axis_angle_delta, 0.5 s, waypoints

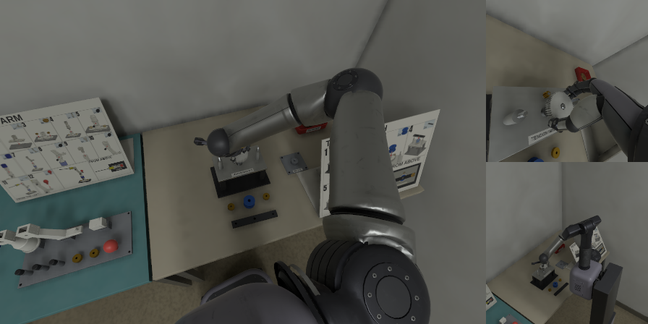R 494 -185 154, 0 0 -100, 56 -83 0, 49, tips 13 9 105, 20 71 105, 5 70 105, -8 36 47. Base. Head -24 57. Camera 115 -30 744, 49 -22 -84, -41 -91 0

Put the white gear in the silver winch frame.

position: 0.0 0.0 -0.7; rotation: 0.26 -0.96 0.08 0.1; gripper: 3.5; thumb: 0.1 1.7 -0.2; index: -0.1 -0.9 -0.1; middle: 0.0 -0.9 -0.2; ring: 0.0 -0.1 0.1
base: 0.0 0.0 0.0
head: 0.0 -0.1
